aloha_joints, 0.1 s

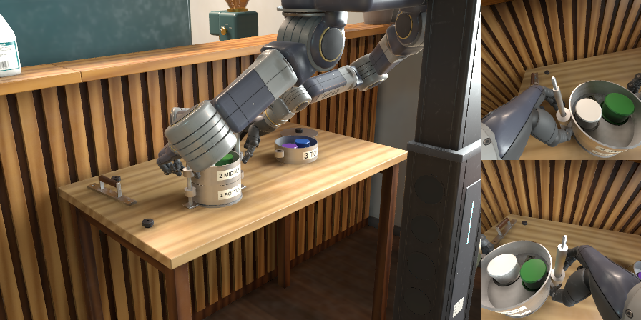R joints 24 57 -105 100 12 -64 116, 461 56 99, 8 47 -88, 98 -19 -2, 44, tips 14 17 124, 24 76 125, 6 76 126, -10 41 63, -22 40 57. L joints 86 64 -113 105 50 -33 52, 463 239 101, 7 -46 -89, -99 -15 0, 44, tips 15 -17 124, 23 -77 126, 6 -76 125, -10 -41 63, -22 -40 56. Torso joints 620. Base. Camera -541 971 579, 69 -63 -34, -68 -73 -2
[1.495, 1.115, -1.972, 1.835, 0.875, -0.571, 0.901, 0.46, 0.015, -0.017, 0.124, 0.023, -0.077, 0.126, 0.006, -0.076, 0.125, -0.010, -0.041, 0.063, -0.022, -0.040, 0.056, 0.423, 0.995, -1.833, 1.738, 0.208, -1.119, 2.020, 0.45, 0.014, 0.017, 0.124, 0.024, 0.076, 0.125, 0.006, 0.076, 0.126, -0.010, 0.041, 0.063, -0.022, 0.040, 0.057, 0.620, 0.000, 0.000, 0.000]

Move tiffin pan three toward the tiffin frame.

[1.505, 1.172, -1.966, 1.835, 0.959, -0.550, 0.861, 0.46, 0.015, -0.017, 0.124, 0.023, -0.077, 0.126, 0.006, -0.076, 0.125, -0.010, -0.040, 0.065, -0.022, -0.040, 0.058, 0.485, 1.015, -1.841, 1.791, 0.229, -1.122, 1.994, 0.46, 0.015, 0.017, 0.124, 0.024, 0.076, 0.125, 0.006, 0.076, 0.125, -0.010, 0.041, 0.065, -0.021, 0.040, 0.059, 0.620, 0.000, 0.000, 0.000]
